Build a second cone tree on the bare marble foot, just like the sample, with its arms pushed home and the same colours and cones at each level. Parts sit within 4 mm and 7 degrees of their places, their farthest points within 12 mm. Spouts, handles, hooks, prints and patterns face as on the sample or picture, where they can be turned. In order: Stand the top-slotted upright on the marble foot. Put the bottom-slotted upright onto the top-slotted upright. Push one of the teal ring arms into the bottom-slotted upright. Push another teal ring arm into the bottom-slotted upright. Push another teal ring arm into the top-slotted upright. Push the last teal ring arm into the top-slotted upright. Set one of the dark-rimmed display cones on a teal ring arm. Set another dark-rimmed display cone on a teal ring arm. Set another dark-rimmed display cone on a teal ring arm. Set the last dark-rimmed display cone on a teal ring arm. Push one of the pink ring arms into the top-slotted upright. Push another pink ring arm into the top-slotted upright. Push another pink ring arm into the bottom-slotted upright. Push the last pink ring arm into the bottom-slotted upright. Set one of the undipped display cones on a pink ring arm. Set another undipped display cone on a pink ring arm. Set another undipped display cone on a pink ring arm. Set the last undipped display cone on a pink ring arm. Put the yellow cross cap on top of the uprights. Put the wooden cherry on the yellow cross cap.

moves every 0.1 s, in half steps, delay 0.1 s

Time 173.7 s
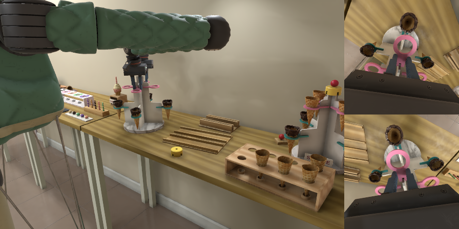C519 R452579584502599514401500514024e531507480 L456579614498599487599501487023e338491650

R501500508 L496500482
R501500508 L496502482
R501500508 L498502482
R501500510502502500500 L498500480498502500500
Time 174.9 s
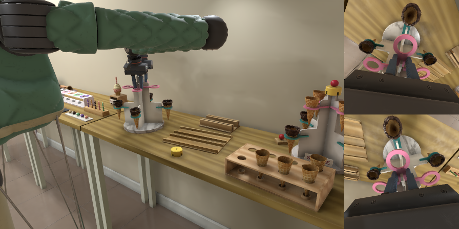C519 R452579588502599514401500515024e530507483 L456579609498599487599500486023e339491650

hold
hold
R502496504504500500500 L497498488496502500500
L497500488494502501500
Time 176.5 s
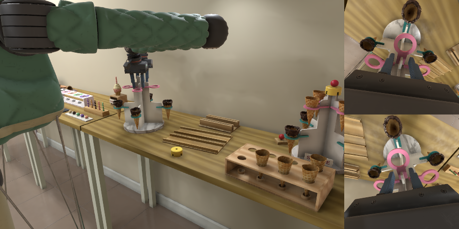C519 R453577588503599515401501515039e530506483 L456577609497599484599501485038e339491650

R505426489500502500500 L492424503e498470498
R512428481500506502500 L483424510502500500500
R530450461498512502500 L464442526504500500500
R549472441498520504526 L442462546506500499500
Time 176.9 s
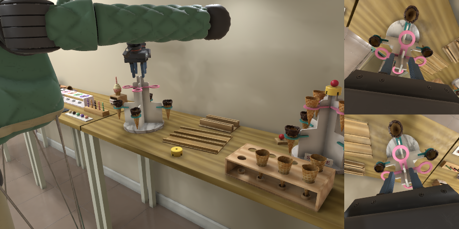C519 R454562586503599515402500518039e531499481 L453562611498599485599500485038e335485650

R565500421498528504500 L422486564508500499500
R577518406498534504500 L405502579510500499500e407506497
R583528400498536504500e531520383 L399508582510500499500
R585528397499536506500e526520375 L399508582510500499500
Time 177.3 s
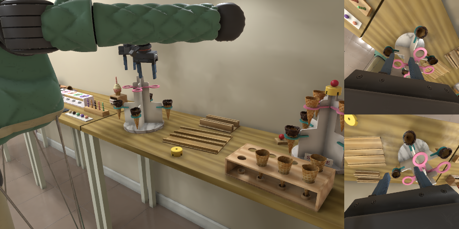C519 R469564570503599513407498538065e538499462 L436560625499600491599500485038e316484650

R587528397497536506500e520516376 L403508580510500499500
R585530397496534504500 L409510573510500499500
R587526399496536502500 L424504564508500499500
R585528399496536504500 L442504548506500501500
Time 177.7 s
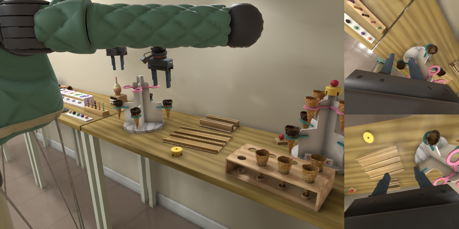C519 R487570549502599511420495560065e543502434 L416562642500600498599500486038e293487646

R585528399498536504500 L466502527504500502500
R585528399498534504500e487508389 L487500509
R587528397496536502500e484504391 L496498500
R583526400496536502500e480502397 L498496498
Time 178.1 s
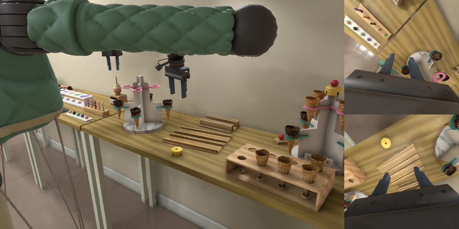C519 R505576528501600509439494579065e542505406 L410563647500600500599500485038e285488644

R581528400496536502500
R583526402498534502500
R581524402498534502500
R585526399498536502500
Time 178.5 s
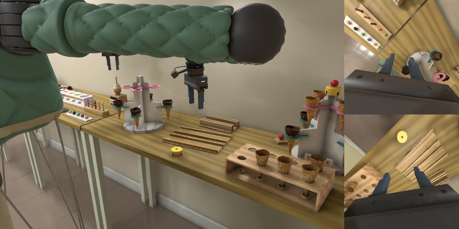C519 R523582507501600506461495592065e536505383 L410563648499600500599501486038e284488643

R583528402496536502500e469498427
R583528400496536502500e470494435
R583528400496536500500e470494441
R581528404498534500500
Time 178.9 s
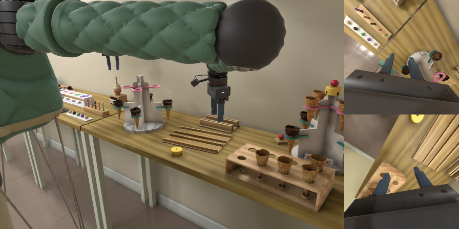C519 R541589486500600504487496599065e528504363 L410563647499600500599501486038e284488644

R581524404498534500500
R581526402496536500500
R579524406496534500500
R576524410496532500500
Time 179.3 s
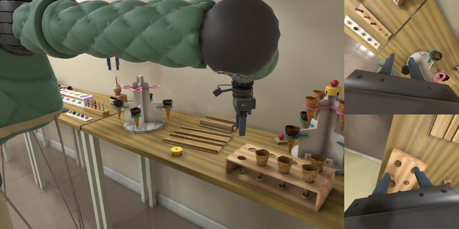C519 R559595466500600502513498599065e521504351 L410563647499600500599501486038e284488644

R561520426498528500500
R545512445498520498500
R527506467498512498500
R511500485
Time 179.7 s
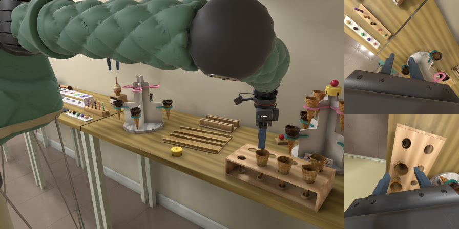C519 R571599452500600500530500595065e516504344 L410563647499600500599501486038e285488644

R502498496500502500500
hold
R496496500
hold
hold
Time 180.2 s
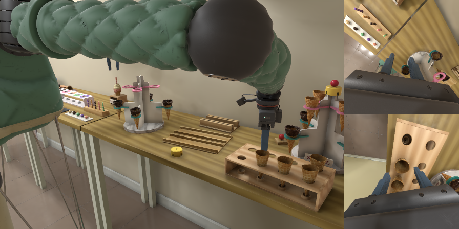C519 R572599451500600500532500595065e516504344 L410563647499600500599501485038e285488644

hold
R496496502 L496498500
R494494503 L492500503
R494494503
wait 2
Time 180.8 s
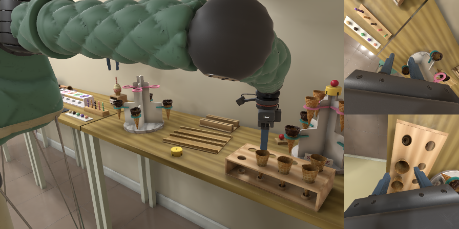C519 R572599451500600500532500595065e516504344 L409563648499600500599501486038e284489643

hold
R498506500
R498516500
R496528500
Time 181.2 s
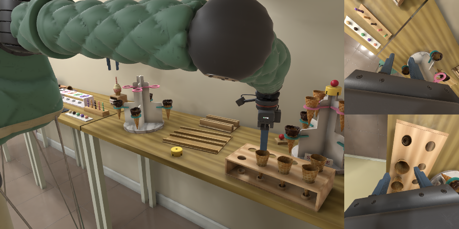C519 R572600451500600500532500595065e516504344 L409563648499600500599501486038e284489644

R496538500e516508523
R498540500e516506523
R498534500
R496524500
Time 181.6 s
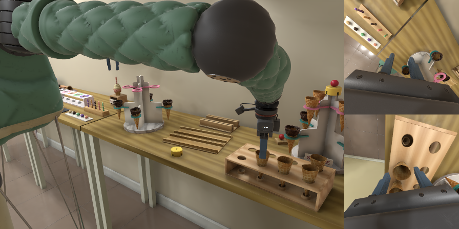C519 R572608451500600500532500595065e518505346 L409563648499600500599501486038e284489644

R496514498
hold
R498498500
R498496500500500500481
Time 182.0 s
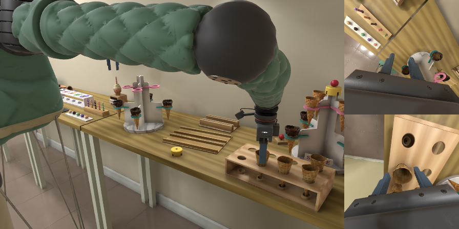C519 R571612451500600500532500595065e518506347 L409563648499600500599501486038e284489643

hold
hold
hold
hold
R496498500500500498496
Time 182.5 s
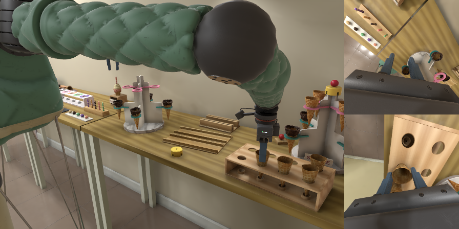C519 R572612451500600500532500595049e518506348 L409563648499600500599501486038e284489644

hold
hold
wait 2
R498488500
R498476500
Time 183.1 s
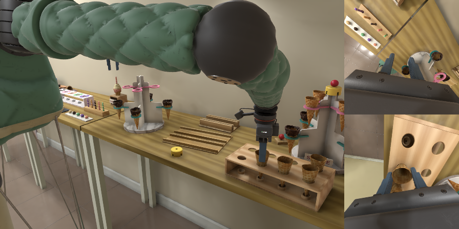C519 R571612452501600500532500595049e518506347 L409563648499600500599501486038e284489644

R498452498
R498434498
R498416500
R496410500
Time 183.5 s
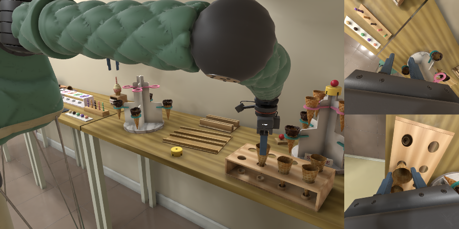C519 R572603451501600500532500595049e517504345 L409563648499600500599501485038e284489643

R491406509
R484416520 L498498500
R470426541
R458434562500502500500
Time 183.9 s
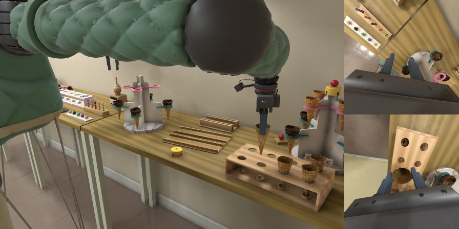C519 R570585453501600500532500595049e515501342 L409563648499600500599501486038e284489644

R442448582500504502500e539494553
R433454597
R427454603500504500500
R427458601
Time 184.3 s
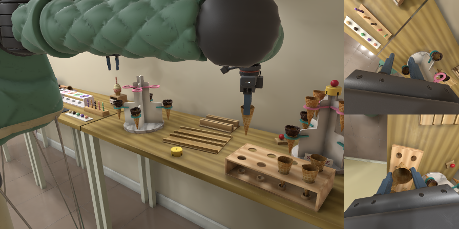C519 R559574470500600500534500594049e521500350 L409563648499600500599501486038e284489644

R427456601502504500500
R429456601e549492594
R426456604500504500500
R429458599
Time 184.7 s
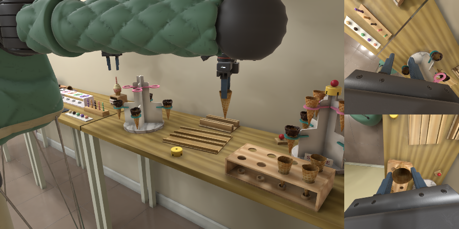C519 R544565492500600500536500593049e529499366 L409563648499600500599501486038e284489643

R429458599500502500500
R427456601502504500500e539488613
R427456601e535488619
R427456601500504502500e530488624
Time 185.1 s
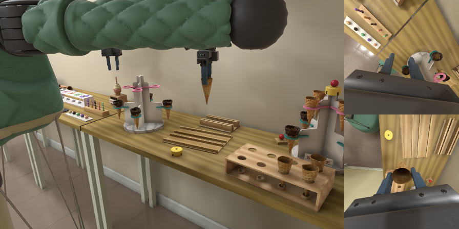C519 R529557513501600500539500592049e538497387 L409563648499600500599501486038e284489643

R429460599e524486626
R431458597500504500500
R431456599
R431458599502502500500
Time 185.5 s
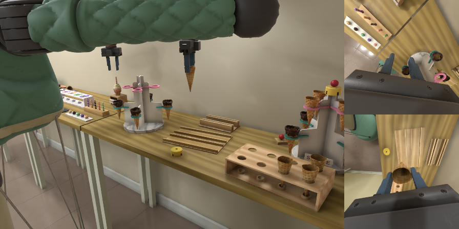C519 R514548535500600499541501591049e542493412 L409564648499600500599501486038e284489643

R431464597502504500500e498486631
R429472599e493488633
R431490597502504500500e486496630
R431510597e480504628
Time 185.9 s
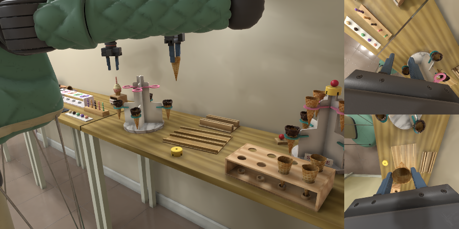C519 R500541557501600499543500590049e542489438 L409563648499600500599501486038e284488643

R433526595502504500500
R431536597
R433538595500504500500
R438538588
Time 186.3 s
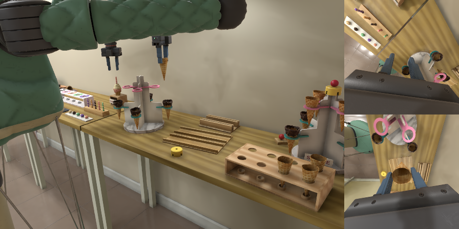C519 R485546578501600500545500589049e538491463 L409563648499600500599501486038e284489643

R449530571502502500500
R461522552
R478510526
R489504511
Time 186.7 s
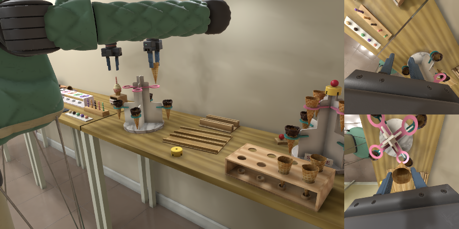C519 R474553594501600499547500588049e531495481 L409564648499600500599501485038e284489643

hold
hold
hold
hold
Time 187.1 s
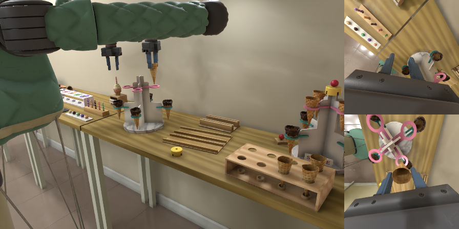C519 R472554596501600500547500588049e530495483 L409563648499600500599501485038e284489643

hold
hold
R499498494
R501498492
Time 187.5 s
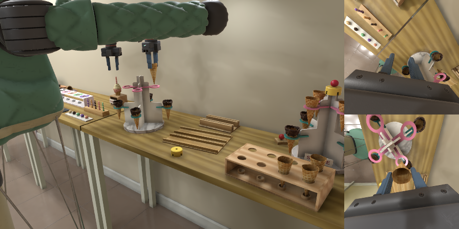C519 R472554596501600500547500588049e530495483 L409563648499600500599501486038e284489643

hold
R501496494
hold
hold
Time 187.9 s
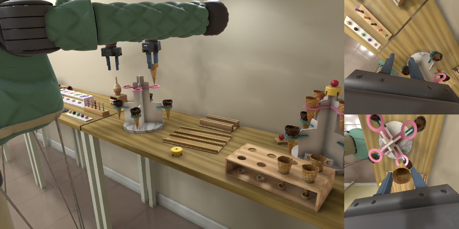C519 R473554596501600500547500588049e530496483 L409563648499600500599501486038e284489643

hold
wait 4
R500504498
R500514498
R502532498
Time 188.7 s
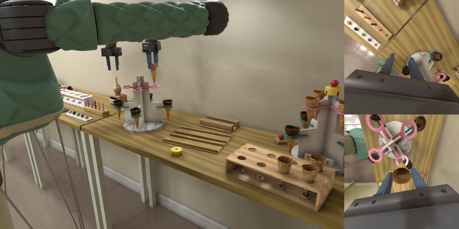C519 R473554596501600500547500588049e530496483 L409563648499600500599501486038e284489643

R502546498498502502500
R502558498
R502558498500500500500
R500552496
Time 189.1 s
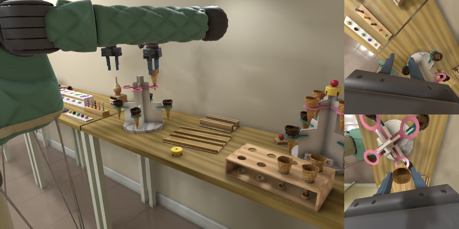C519 R473564596500600499548501588049e530501483 L409563648499600500599501486038e284489643

R500542496e493524511
R500530496
R500518496
R500512496
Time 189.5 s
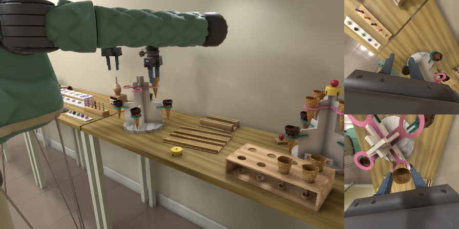C519 R473574596500600499547501588049e530505483 L409563648499600500599501486038e284488643

R500504498500500500515
hold
hold
hold
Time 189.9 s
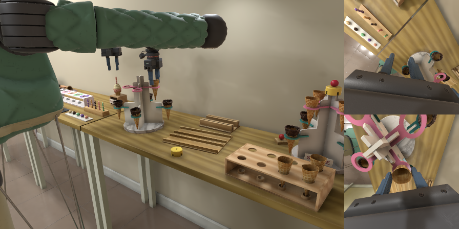C519 R473576596500600499547501588063e530506484 L409563648499600500599501486038e284488643

hold
hold
R500488496 L500486496
R500476496 L500474496
R503458494 L500456496
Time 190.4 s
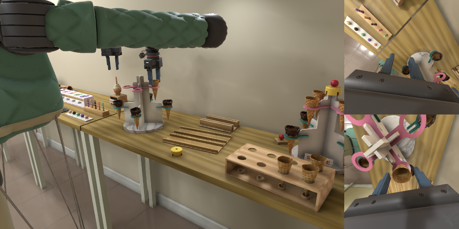C519 R473574596500600499547501588064e530506483 L409562648499600500599501486038e284488643

R507446485 L500444496
R519448466 L500440496
R535464446 L500448496
R555486422 L502464496
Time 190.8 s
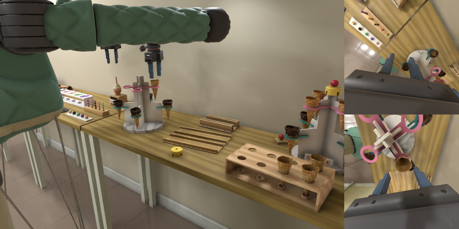C519 R476565592500600499547501588064e532501480 L409552648500600500599500485038e283486643

R567508403 L502480496e516490504
R572520393 L500492496
R572522393
R574524390500500500500e523510385
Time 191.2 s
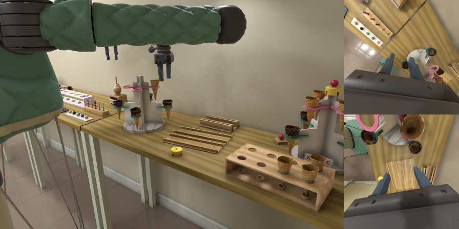C519 R490567572500600499547501588064e539501459 L409548648499600500599501485038e283484643

R572522391e517506386
R574522390
R574522392
R576524390
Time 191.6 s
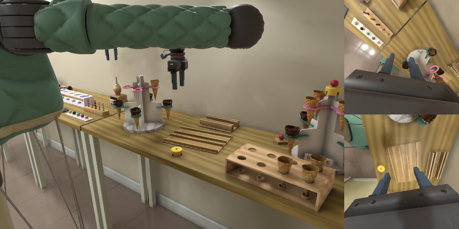C519 R506572550500600500547500588064e543503433 L409548648499600500599500486038e282485643

R576524388e494508390
R574524390e490502392
R574524390e484504397
R574524392500500500500e480508399
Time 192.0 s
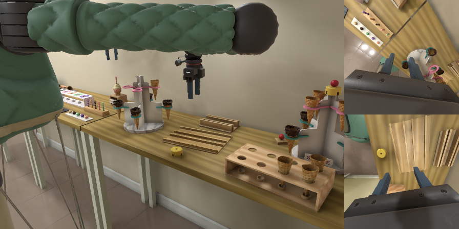C519 R522578527500600500547500588064e542503406 L409549648499600500599501485038e282484643

R574520394e477504404
R574526390e473506406
R576522390e472500412
R574524390e468500419 Le516496504
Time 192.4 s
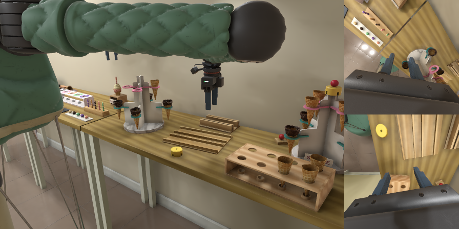C519 R538583505500600500547500588064e536504383 L409548648499600500599501486038e282485643

R572522393e469500427
R574520392
R572524393 L498500498
R572522393
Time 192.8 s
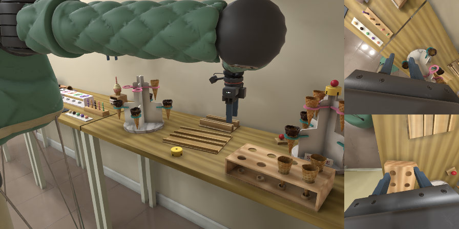C519 R554589482499600500547500588064e528503363 L409548648499600500599501486038e283484643

R572524393
R574524392
R572522395
R571522397
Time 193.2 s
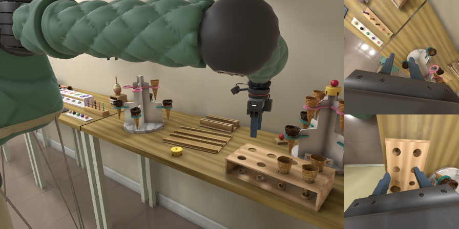C519 R570594459499600500547500588064e520503350 L409548648499600500599501486038e283484643

R565518405e486494479
R551514421
R538510440
R523506464
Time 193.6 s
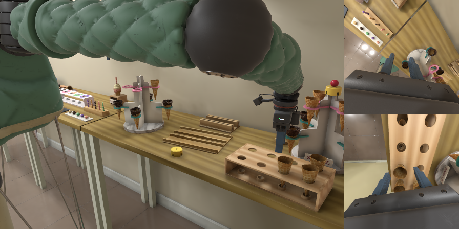C519 R583599441499600500547500588064e515502342 L409548647499600500599501486038e283484643

R510500483
hold
hold
hold
